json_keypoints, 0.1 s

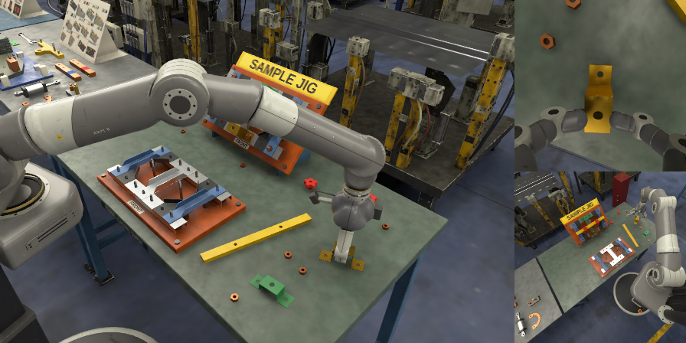R 479 -603 48, -1 0 -100, 99 16 -1, 25, tips 0 -27 158, 30 120 161, 0 21 160, -30 119 162. Base. Camera -243 -761 812, 69 40 -60, 50 -86 1
{"arm": {"points": [480.4, -603.0, 168.1, 456.9, -606.7, 48.4, 500.9, -599.7, 47.8], "thumb": [0.0, -27.0, 158.1], "index": [30.3, 119.9, 160.7], "middle": [0.0, 20.9, 159.8], "ring": [-30.3, 118.8, 161.8]}, "base": [0.0, 0.0, 0.000]}

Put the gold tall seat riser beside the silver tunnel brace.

{"arm": {"points": [479.2, -599.1, 181.9, 463.1, -601.8, 62.1, 492.6, -597.1, 61.7], "thumb": [0.0, -24.1, 156.0], "index": [30.3, 116.1, 163.7], "middle": [0.0, 17.2, 158.3], "ring": [-30.3, 117.3, 163.5]}, "base": [-0.1, 0.0, 0.000]}
